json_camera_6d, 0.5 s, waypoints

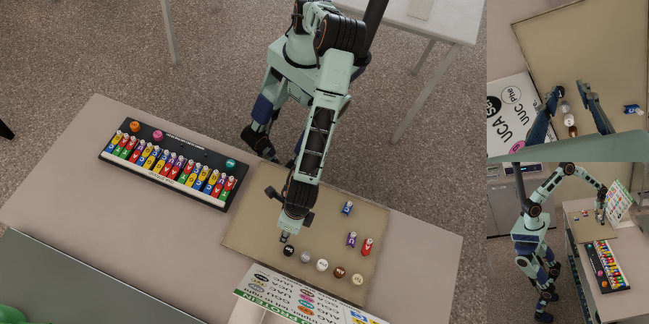R 130 205 1151, -2 48 88, 41 -80 44, 44. Base. Camera 1188, 2 -49 -87
{"arm": {"position": [0.130, 0.205, 1.151], "rotation": [-0.911, -0.372, 0.179, 0.412, -0.796, 0.444], "gripper": 0.044}, "base": [0.000, 0.000, 0.000]}

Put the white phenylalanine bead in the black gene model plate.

{"arm": {"position": [0.236, 0.285, 1.123], "rotation": [-0.911, -0.369, 0.183, 0.412, -0.794, 0.447], "gripper": 0.044}, "base": [0.000, 0.000, 0.000]}
